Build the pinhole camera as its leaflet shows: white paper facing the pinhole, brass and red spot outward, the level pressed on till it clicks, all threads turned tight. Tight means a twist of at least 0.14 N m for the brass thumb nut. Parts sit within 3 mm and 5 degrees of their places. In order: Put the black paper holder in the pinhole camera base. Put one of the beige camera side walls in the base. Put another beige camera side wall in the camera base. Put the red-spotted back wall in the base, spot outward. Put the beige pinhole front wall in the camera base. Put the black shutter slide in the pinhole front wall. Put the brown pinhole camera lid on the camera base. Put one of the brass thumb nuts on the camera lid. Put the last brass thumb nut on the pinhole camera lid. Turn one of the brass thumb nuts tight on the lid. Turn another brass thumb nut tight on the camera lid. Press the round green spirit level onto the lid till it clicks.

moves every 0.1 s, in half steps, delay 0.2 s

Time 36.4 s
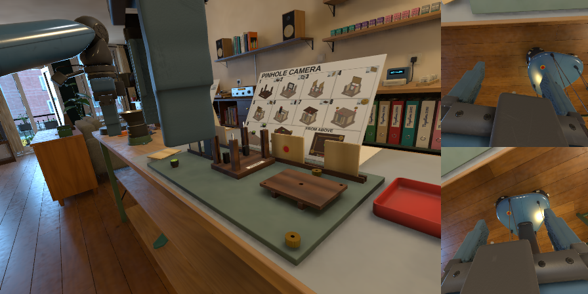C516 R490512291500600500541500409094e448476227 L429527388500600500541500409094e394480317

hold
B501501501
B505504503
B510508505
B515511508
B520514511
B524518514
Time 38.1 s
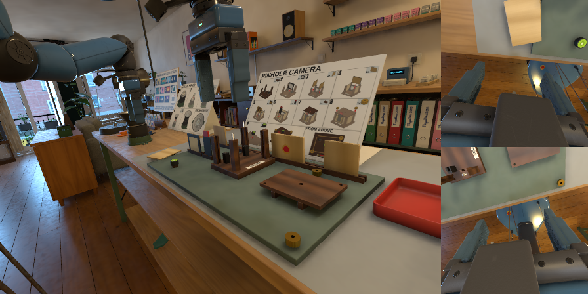C516 R501512348500600500554500416094e467476276 L426527436500600500554500416094e402480358

B526520515
B523517513
B519514511
B514511508
B510507505
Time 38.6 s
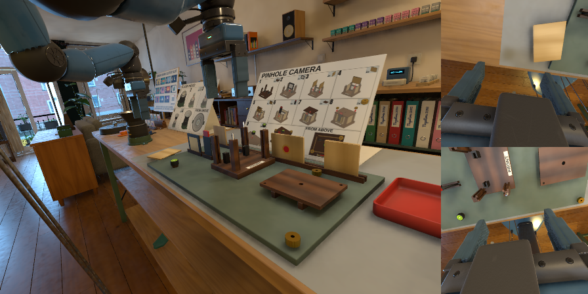C516 R503512371500600500559500419094e474476298 L423527454500600500559500419094e403480376

B505503503
hold
hold
hold
hold
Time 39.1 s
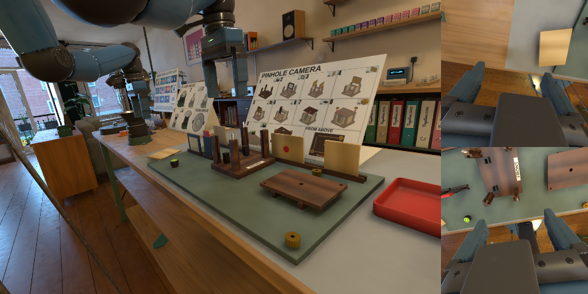C516 R503512377500600500560500420094e476476305 L422527458500600500560500420094e404480381

hold
hold
R500506500e500506500 L500506500e500506500
R499518498e500520500 L499518498e500520500
R499528498e500530500 L499528498e500530500
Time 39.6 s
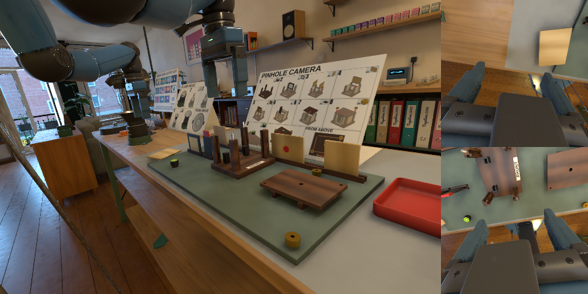C516 R503512377500600500560500420094e476476305 L422527458500600500560500420094e404480381

R500528500e500530500 L500528500e500530500
R500516500e500518500 L500516500e500518500
hold
R500500500 L500500500
hold
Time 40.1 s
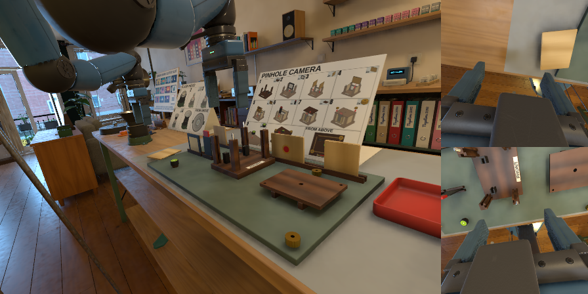C516 R503518376500600500560500420094e476482305 L422533458500600500560500420094e404486381

hold
R503500498500498500460 L503500498500502500460
R516506495500486500460 L515502493500514500460
R534512491500472500460 L527504486500526500460
R553516487500458500500 L543504477500542500500
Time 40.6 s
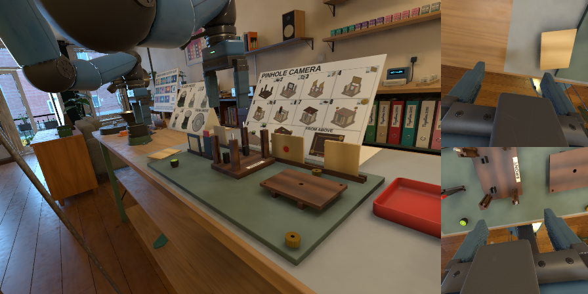C516 R504518376500600500562500421094e476482305 L423533458500600500558500419094e404486381

R567520481500448500460 L558504470500554500460
R574524478500440500460 L564506468500560500460
R577526478500438500463 L566508467500562500468
R580526479502436499500 L567508466500562500500
R580524479502436499500 L566508467499562498500
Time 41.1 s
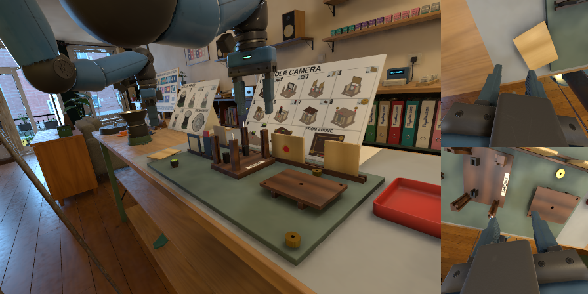C516 R521524372499600500591500458051e481481304 L437535451500600500515500401034e406487378

R577524478499436498500 L566508467499562498500
R577524478499436498500 L566506467500564500500
R578524480502436499500 L566506467500564500500
R577524478502436499500 L566508467499562498500
R572522479500440500500 L562506469500556497500
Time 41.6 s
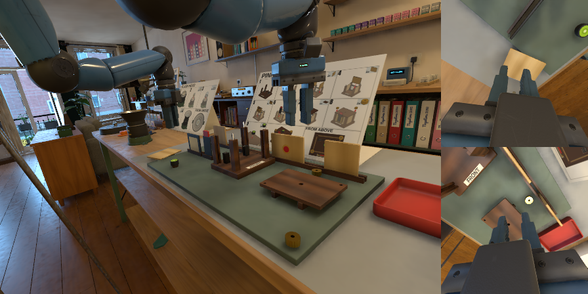C516 R543531366499600500598501519025e490478305 L456537441499600500455500411024e410487376

R565520483499448498500 L556506472500550497500
R550516486500466497500 L544504476500534500500
R535510490502484499500 L531502484500514500500
R519504495 L517502492499504498500
hold
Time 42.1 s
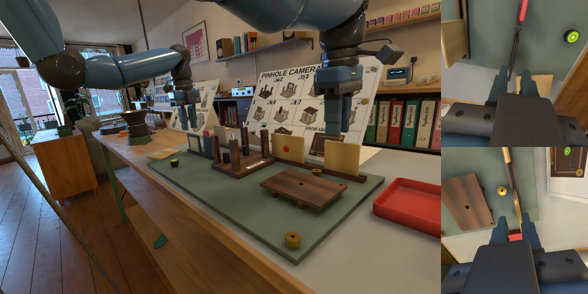C516 R560537361500600500580500560025e501473307 L471539434500600501421500439024e415486376

hold
hold
hold
hold
L500516500
L500532500501500502500
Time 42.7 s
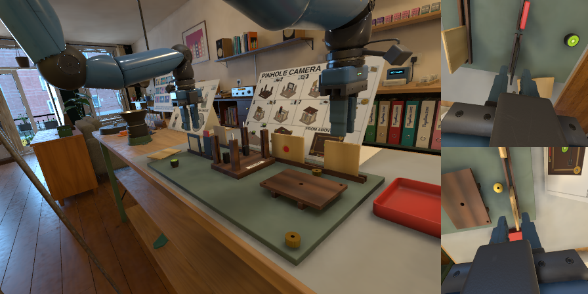C516 R562537361500600500580500561025e503472307 L472539433500600500420500440024e416486376

L499534498
L499528498
L500518500
hold
hold
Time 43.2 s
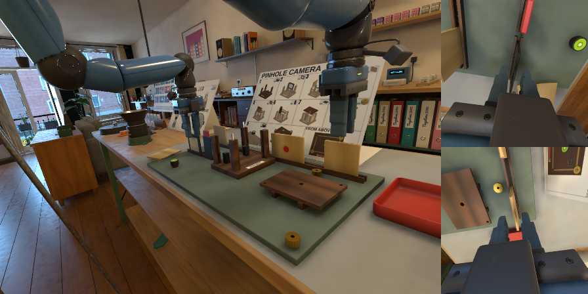C516 R562537361500600500580500560025e503472307 L472546433500600500420500440024e416486376

hold
hold
L499498498500500500476
hold
L500500500
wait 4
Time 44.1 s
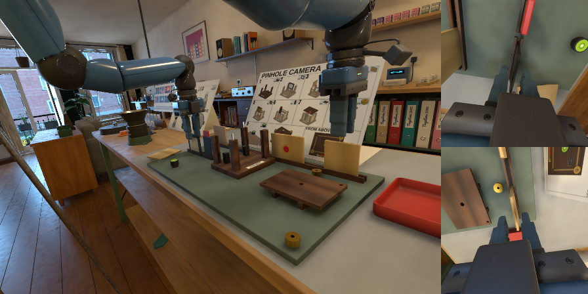C516 R562537361500600500580500560025e503472307 L472547433500600500420500440024e416486376

hold
L500496500
L500478500500498500500
L500454500500492500500
L500430500500478500500
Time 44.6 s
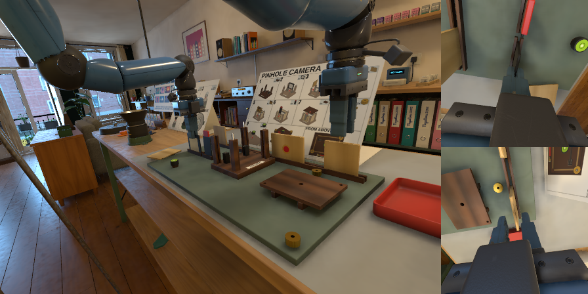C516 R562537361500600500580500560025e503472307 L472546433500600500420500440003e416486376

L500414500502468499500
L501404502505462494500
L503402500507458489500
L513404490509454485500
L527412479509452483500
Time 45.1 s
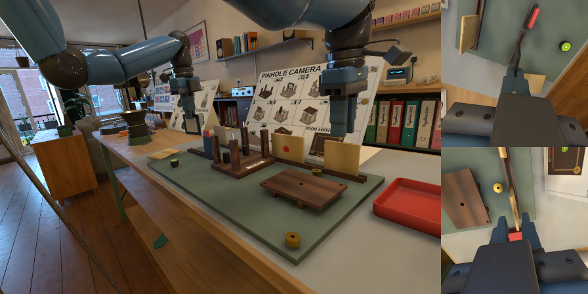C516 R562537361500600500580500560025e503472307 L473526433502600503436504423003e416486376

L547440456505452481500
L565470437498454481500
L571490428493458485500
L571498425490460490500
L571500425488460497500
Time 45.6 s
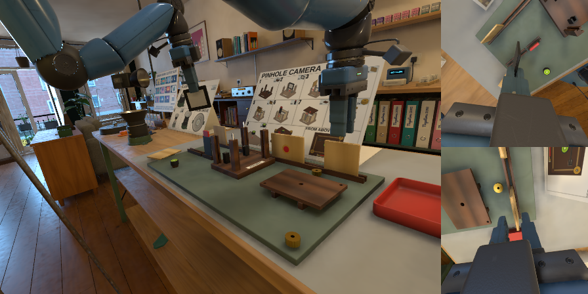C516 R562537361500600500580500560025e503472307 L482507424515598512478515404003e418486373

L568502425484460502500
L564514425484456505500
L559530432485452509500
L539556452486452511500
L518582474489454511500
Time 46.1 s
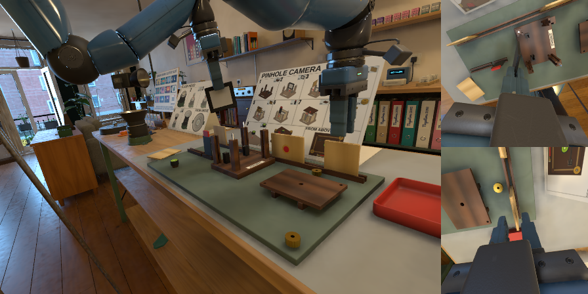C516 R562537361500600500580500560025e503472307 L501509404512599507518504402003e427484371

L504588489493458511500
L498578497496466508500
L497558500498478504500
L497538500500488500500
L500518500
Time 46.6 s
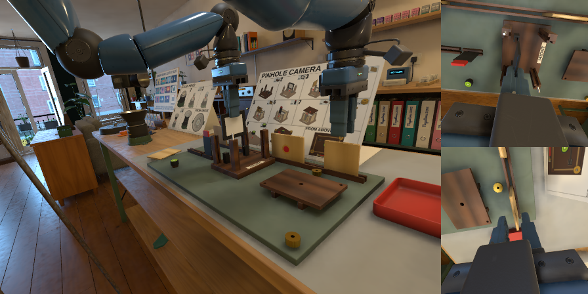C516 R562537361500600500580500560025e503472307 L507529396500600500556500417003e432482370

hold
hold
hold
L499502498
hold
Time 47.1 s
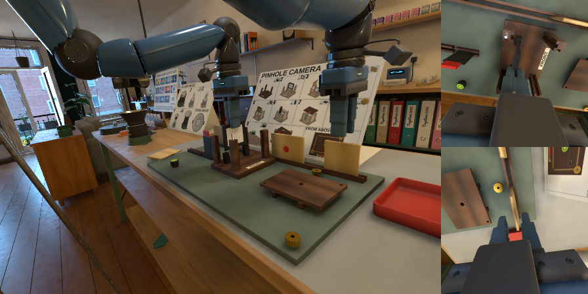C516 R562537361500600500580500560025e503472307 L507534396500600500560500420003e432482370

L499504498500502500500
L499506498
L499508498
L500506500
L500504500
